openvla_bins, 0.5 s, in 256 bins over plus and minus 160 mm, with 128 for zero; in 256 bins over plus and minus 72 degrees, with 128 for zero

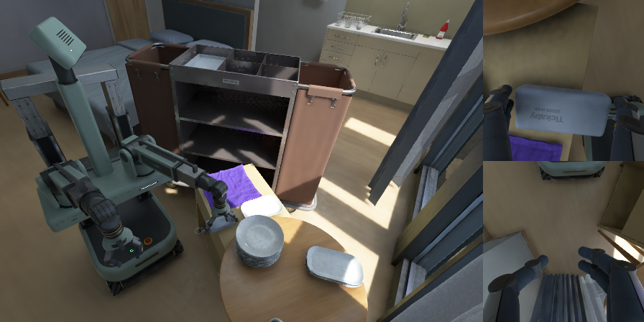R -406 347 866, 2 81 59, 76 -39 52, 45, tips 0 -32 145, 12 30 147, -12 30 147. L -100 318 1205, -1 80 60, -86 29 -41, 126, tips 0 85 141, 12 -83 143, -12 -83 143. Camera 1594, 6 -76 -64

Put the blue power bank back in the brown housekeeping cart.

128 128 128 128 128 128 90 128 128 128 128 128 128 128 128 128 126 127 130 128 128 128 239 128 108 134 128 144 133 128 145 133
